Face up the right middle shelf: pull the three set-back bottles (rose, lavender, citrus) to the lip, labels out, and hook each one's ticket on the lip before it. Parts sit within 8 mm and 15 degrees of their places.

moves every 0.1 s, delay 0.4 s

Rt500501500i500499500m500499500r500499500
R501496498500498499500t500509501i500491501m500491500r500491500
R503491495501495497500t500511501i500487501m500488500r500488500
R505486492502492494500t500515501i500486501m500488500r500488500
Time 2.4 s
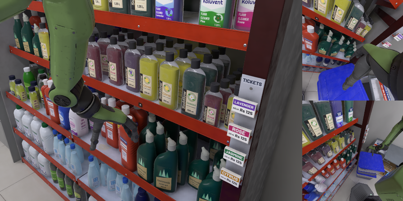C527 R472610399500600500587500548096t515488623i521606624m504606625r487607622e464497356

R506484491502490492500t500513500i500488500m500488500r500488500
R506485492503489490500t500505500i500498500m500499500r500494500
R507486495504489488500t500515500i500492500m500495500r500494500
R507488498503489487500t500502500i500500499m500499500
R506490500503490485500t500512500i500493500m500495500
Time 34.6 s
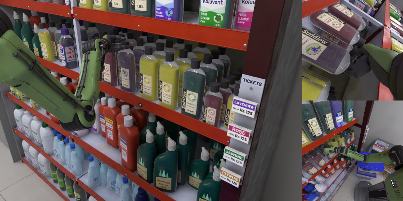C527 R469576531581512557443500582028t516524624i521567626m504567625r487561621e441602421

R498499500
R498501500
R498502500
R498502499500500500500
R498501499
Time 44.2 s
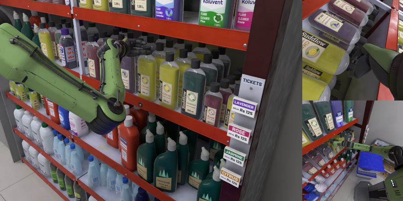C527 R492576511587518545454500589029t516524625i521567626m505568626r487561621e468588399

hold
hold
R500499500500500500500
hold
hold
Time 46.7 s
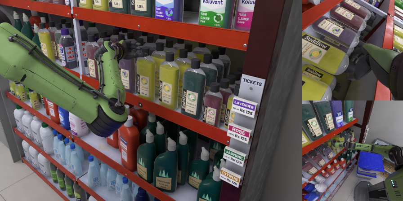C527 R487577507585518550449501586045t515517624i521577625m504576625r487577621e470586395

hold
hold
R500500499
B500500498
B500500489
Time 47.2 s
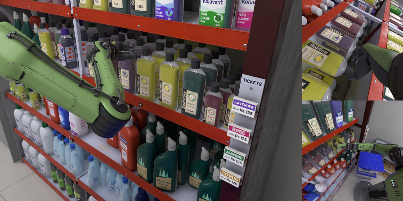C527 R481577502583520551447502585045t515517624i521577625m504576625r487577621e472583389

B500500475
R501500499 B500500460
B500500447
B500500438
R500499499500500500500 B500500432
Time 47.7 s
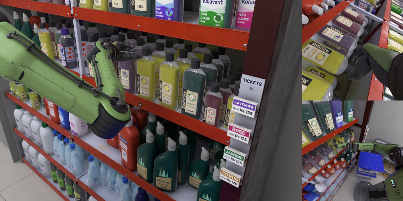C527 R484577499585520549449503586045t515517624i521577625m504576625r487577621e473583388

R500499499 B500500429
B500500428
B500500431
B500500437
B500500446
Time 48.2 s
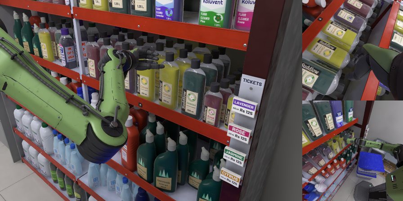C527 R507577469593521530469502595045t515517624i521577625m504576625r487577621e472583365

B500500459
R499500502 B500500472
B500500486
R499500503
hold
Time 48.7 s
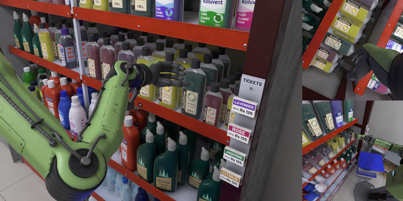C527 R524577432598521507492502600045t515517624i521577625m504576625r487577621e465582337

hold
hold
hold
hold
Rt500499500i500502501m500498500
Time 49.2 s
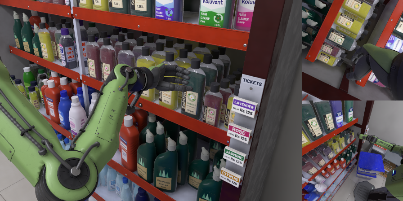C527 R526577426598521503496503600045t515517624i521577625m504576625r487577621e462583333

Rt500492501i499511502m500485492r500492498
Rt500481501i496521501m501475477r501477485
Rt500476499i495521498m502471459r502464461
Rt500479497i495517496m501482459r503472454
Rm500493477r502487465
Ri499507498m501498492
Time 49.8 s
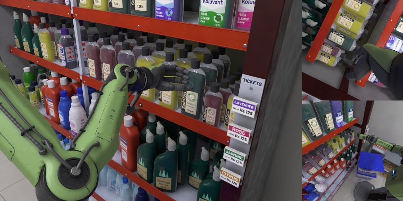C527 R526577426598521503496502600046t515515625i521580626m504572623r487575621e462583333

Rm501500496r500499494
Rt500499500r500501495
hold
hold
hold
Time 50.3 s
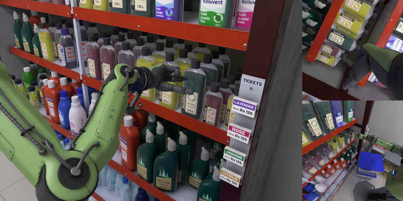C527 R526577426598521503496502600069t515489623i515601625m506543578r490539571e462583333

R500502500
R500505500e500506500
R500510500e500512500
R500516500e501516500
R500520500e500519500
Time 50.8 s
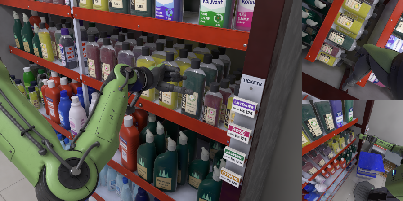C527 R526577426598521503496502600072t515487623i515604624m507544574r490540566e462583333

R499524500e499522500
R499526500e498523500
R499525500e499523500
R500523500e500522500
R500524500e500522500
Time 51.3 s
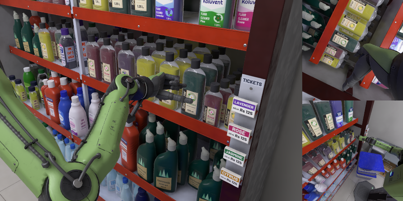C527 R526585427598521503496503600072t515487623i515604624m507544574r490540566e462590333

R500523500e500522500
R499522500e500521500
R499521500e500521499
R499522500e500521499
R500524500e500522500
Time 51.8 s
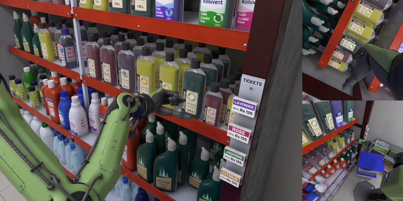C527 R526599427598521503496503600072t515487623i515604624m507544574r490540566e462603333

R500523500e500522500
R500523500e500522500
R499521500e500521500
R499522500e500521499
R499522500e500521499
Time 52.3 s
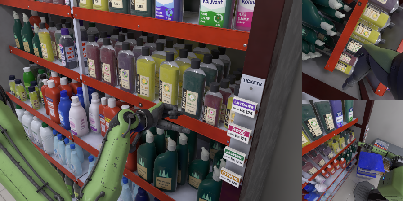C527 R526612427598521503496503600072t515487623i515604624m507544574r490540566e462615333

R500524499e499522500
R500523500e500522500
R500521500e500521500
R499517500e502520500
R499512500e502515500
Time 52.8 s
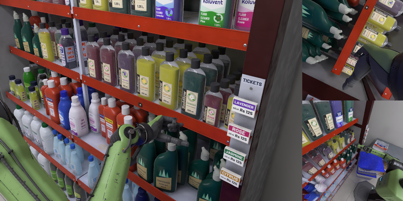C527 R526624427598521503496503600072t515487623i515604624m507544574r490540566e462628333

R500507500e501508500
hold
hold
hold
hold
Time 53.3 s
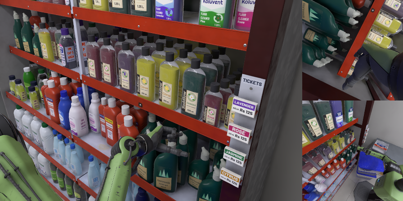C527 R526633426598521503496503600072t515487623i515604624m507544574r490540566e463639333

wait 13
R503498500502495499500t500510501i500495501
R506496500503489498500i500488501
R509496500503484499500t500509501
R511497502503481501500t500506500i500499499
R512497503502480503500t500503500i500503499
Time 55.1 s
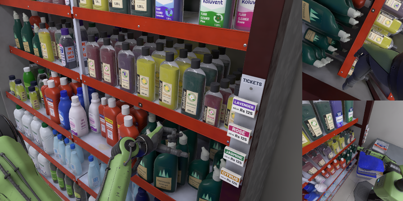C527 R526633427598520504495502600071t515488623i515604624m507544574r490540566e462639333

R513497502502480504500t500508501i500496501m500500499r500500499
R512495499502480504500t500501500i500497500m499500500r499500500
R510493495501480504500
R507491492501481505500r500500501
R503490489501481506500
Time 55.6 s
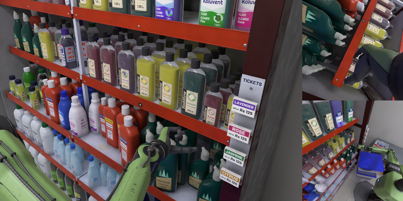C527 R531631429591521536464496593054t515500624i515596625m507544574r490540566e471615321

R500489486501480506500
R497487482502480506500
R494486478502481507500
R491484474501481507500
R489483469501481506500
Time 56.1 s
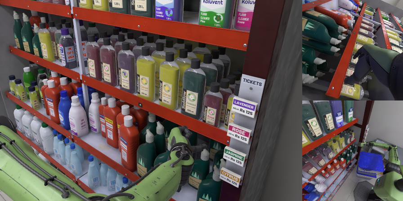C527 R535627426570527566434490574052t515501624i515593625m506544574r490540566e475598321

R489481465502482506500
R492478461502484505500
R497476458501487503500
R505474459500492500500
R512472462501498497500
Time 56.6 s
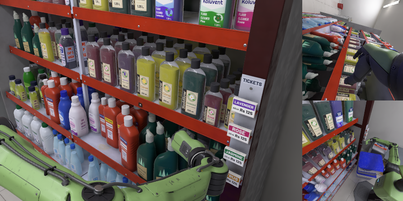C527 R531619412538532587414478546052t515501624i515593625m506544574r490540566e477591322

R521471468501504494500
R527471474501510491500
R531471482501513488500
R532472489501514487500
R527478496500513489500
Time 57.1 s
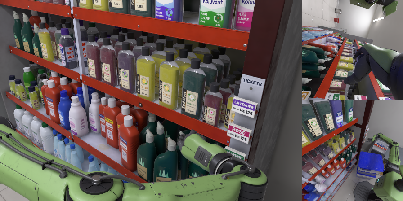C527 R533605390525532592408477533052t515501624i515593625m506544574r490540566e477586322

R520485501500509491500
R511492502500505495500
hold
hold
hold
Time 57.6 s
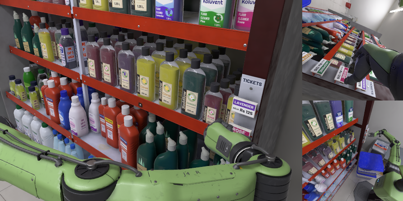C527 R550591383550523583415495553052t515501624i515593625m506544574r490540566e477579323

hold
hold
R500501500
hold
R500501500500500500500
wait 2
R503503505501502499500
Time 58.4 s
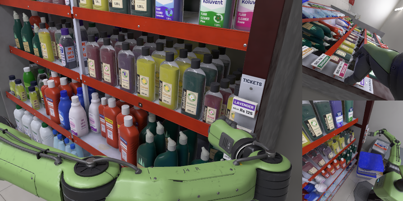C527 R552590384553521582416497555052t515501624i515593625m506544574r490540566e477578323

R506506509502503497500
R508508511502504496500
R509508512503505496500
R508505511503505497500
R506502509502504498500
R503500505
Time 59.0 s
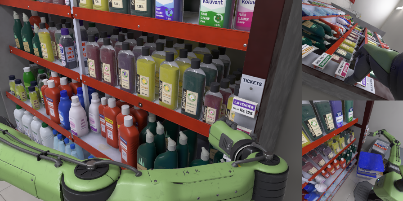C527 R553592385556519581418498557052t515501624i515593625m506544574r490540566e477580323

R501500502500501499500
hold
hold
hold
hold
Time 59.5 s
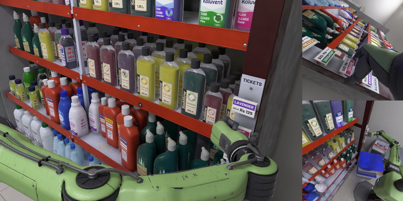C527 R557594390562513577422499563052t515501624i515593625m506544574r490540566e477583323

R499499499t500510500i500491500
R498498498500499500500t500513500i500487500
Rt500513500i500487500
Rt500503500i500497500
Rt500506500i500495500m501500498r500500498
R500499501t501510499i501490499m501500497r500500497
R500495501t500511499i501489499
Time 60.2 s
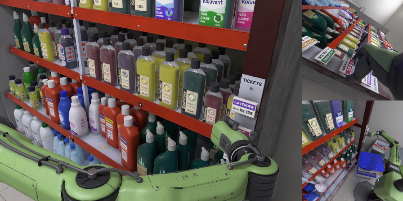C527 R557594390562513577422500563041t515508624i515585625m506544574r490540566e477583323

R500492501t500513499i501488499m500500497r500500497
R500490501m500500497r500500497
R499490500499500501500m500500497
R496492494498498502500t501513499m500500497r500500497
R491496489498495504500
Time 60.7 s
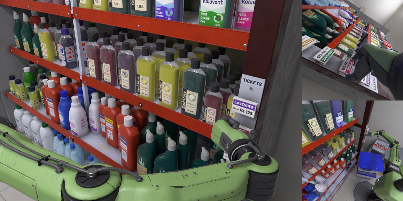C527 R557592390562513577422500563036t515511624i515582625m507544571r490540564e477582323

R483502489498491508500m500500497r500501497
R475509492498488512500
R466516499498484515500m500500497r500501498
R459522509497481517500
R459526524497483515500m500501498r500501498
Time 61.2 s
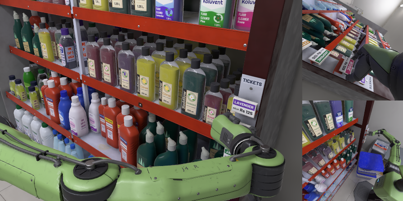C527 R554589387557518580419498559036t515512624i515582625m506544567r490540559e477579323

R464528536497488512500
R476527547498497506500
R487525553499506500500
R497522552499512496500
R503519548499517493500
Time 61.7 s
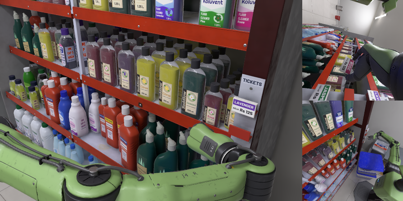C527 R534600393525534591409477534036t515512624i515582625m507544563r490542556e477582323

R507516541499519492500
R507515535499520491500
R506513529498520491500
R503512523498520491500
R500510518498520491500
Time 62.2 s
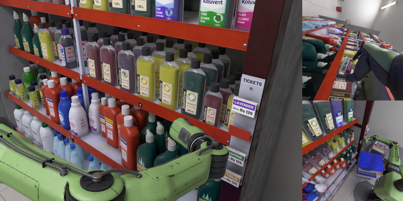C527 R529613419541535584415480549037t515512624i515582625m507545563r490542556e477585323

R496509514498520491500
R492508509499520492500
R489506505499519493500
R484505500498519494500
R481503496498519494500
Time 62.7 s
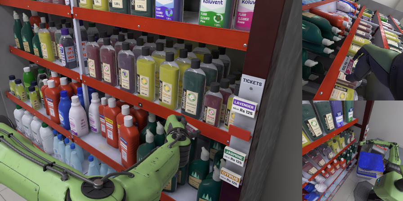C527 R531619431573528562436494577037t515512624i515582625m507545563r490542556e477588322

R479501492498519494500
R479500488498519495500
R482499487498517497500
R486500488498514498500
R493501493498508499500e493527509
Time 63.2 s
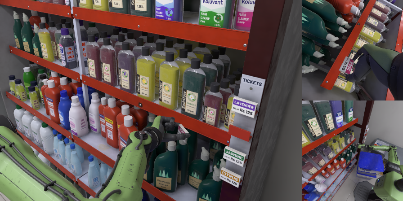C527 R524622430593519532467502595037t515512624i515582625m507545563r490542556e475601321

R498500498499503500500
hold
hold
hold
hold
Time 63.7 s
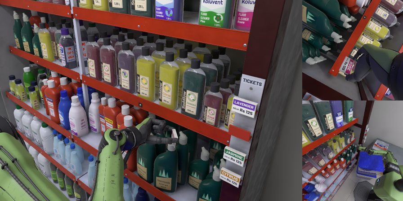C527 R517622424599515508490506599037t515512624i515582625m507545563r490542556e470623324

R500500500 B500500502
B500500509
B500500520
B500500532
B500500541
R499500502 B500500550
B500500558
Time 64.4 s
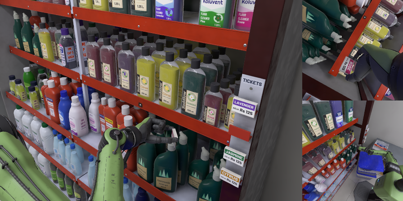C527 R517622425598515509490506599037t515512624i515582625m507545563r490542556e470623326

B500500565
B500500570
B500500574
B500500577
B500500579
